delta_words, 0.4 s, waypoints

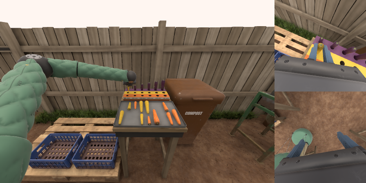R 667 206 140, 0 100 0, 98 0 -21, 110. L -88 351 826, -18 62 76, 97 1 23, 19. Base. Head 12 27. Camera 500, 0 46 89, 100 0 0

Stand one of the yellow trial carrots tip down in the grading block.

R right 0 tipaway 0 L left 8 up 1 away 5 tipaway 6 ccw 1 tipleft 1 close 4 B500500500 E497501
